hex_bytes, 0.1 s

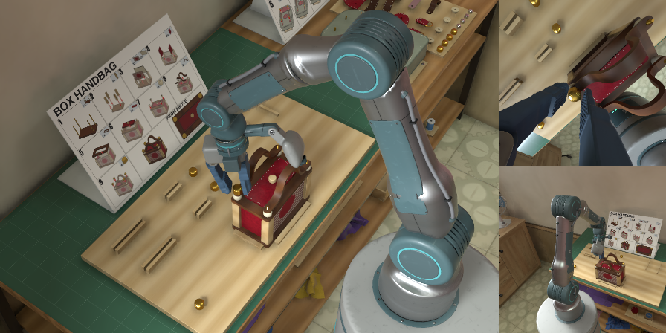R -15 1233 986, 16 99 -2, 98 -16 -9, 25. Camera 1404, 0 76 65, 100 0 0

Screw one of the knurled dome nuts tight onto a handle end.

81B7FC80780086D565B7C
